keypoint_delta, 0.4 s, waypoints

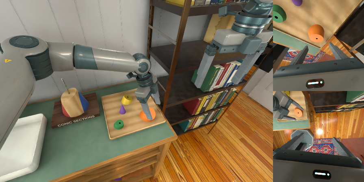R 279 268 343, 1 100 0, 99 -1 14, 128. L 89 498 409, 29 95 -9, 48 -7 87, 95. Base. Camera 577, 0 67 74, 100 0 0

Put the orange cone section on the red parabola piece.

R500500500500500500500500500 L487552511498500495502499504 B500500500
